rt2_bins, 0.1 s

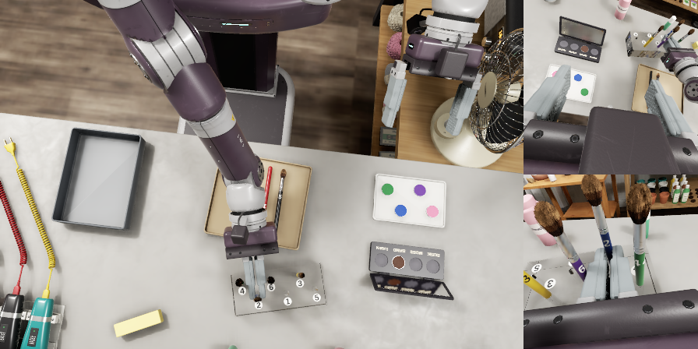R 558 154 72, 92 22 -33, 24 -97 0, 8. L 268 376 275, 79 -4 -61, 3 -99 11, 94. Camera 521 159 913, -21 -3 -98, -12 99 0

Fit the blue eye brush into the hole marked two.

0 128 128 128 128 128 128 194 128 128 128 128 128 128 0
